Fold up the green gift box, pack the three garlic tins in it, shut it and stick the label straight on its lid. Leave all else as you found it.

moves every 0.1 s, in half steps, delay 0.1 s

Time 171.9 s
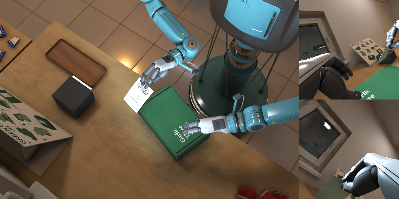C566 R494804399435551444453415477000t515539624i521549625m505552624e498789492 L529811359440578517578552536040t516481624i521426625m504426625e638755371

R535498479498504499500 L463504485508502506500
R550498471497506497500 L447504480510504510500
R564498460497508497500 L428504474511506512500e404532538
R579498451498510496500 L438504481510504510500
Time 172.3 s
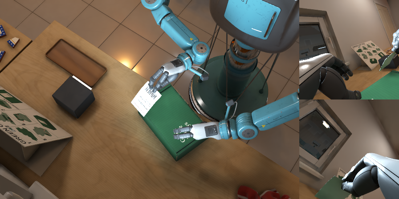C566 R503804393433551446451415481000t515539624i521549625m505552624e507793482 L519811356436573524575554537040t516481624i521426625m504426625e622756376

R587494447498512496500e584508419 L469502490506500505500
R574494457497510497500t502509497i499498499e572500435
R539496478
hold
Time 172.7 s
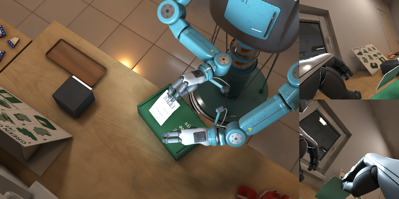C566 R518803384430551450448416486000t515539624i521549625m505552624e520794469 L513811354434570528574556538040t516481624i521426625m504426625e617759379

L497502500500500500500
hold
hold
R500514500500498500500
